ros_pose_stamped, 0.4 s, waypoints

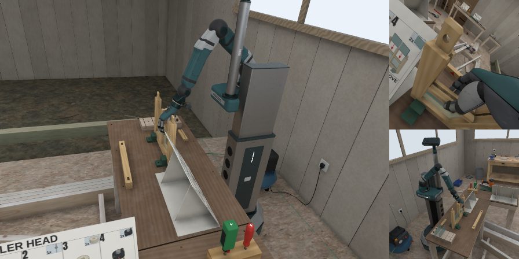R -28 506 191, -8 -12 -99, 0 99 -12, 28, tips 16 31 126, 23 73 127, 4 73 128. Base. Camera -1253 893 929, 80 -35 -49, -36 -93 9
pose: {position: {x: -0.0276, y: 0.5058, z: 0.1911}, orientation: {x: -0.001, y: -0.997, z: 0.062, w: 0.040}}
gripper: {position: 0.0278}
thumb: {thumb_x: 0.0157, thumb_y: 0.0305, thumb_z: 0.1256}
index: {index_x: 0.0225, index_y: 0.0734, index_z: 0.1274}
middle: {middle_x: 0.0043, middle_y: 0.0733, middle_z: 0.1284}
base: {forward: 0.0000, left: 0.0000, turn_left: 0.000}

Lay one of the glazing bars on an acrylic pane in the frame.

pose: {position: {x: -0.0271, y: 0.5063, z: 0.1822}, orientation: {x: -0.001, y: -0.997, z: 0.062, w: 0.040}}
gripper: {position: 0.0095}
thumb: {thumb_x: 0.0133, thumb_y: 0.0318, thumb_z: 0.1249}
index: {index_x: 0.0221, index_y: 0.0678, index_z: 0.1269}
middle: {middle_x: 0.0043, middle_y: 0.0683, middle_z: 0.1272}
base: {forward: 0.0010, left: 0.0000, turn_left: -0.001}
